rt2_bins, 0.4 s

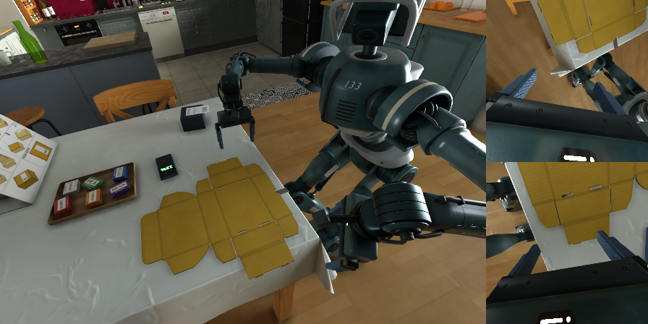R 442 -112 873, 6 14 -99, 100 -1 6, 110. L 381 371 910, 6 -39 -92, -59 -76 28, 110. Base. Camera 625 580 1392, -21 -73 -66, -93 35 -9

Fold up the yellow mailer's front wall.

0 128 128 128 128 128 128 0 187 87 103 128 91 30 0 128 128 128
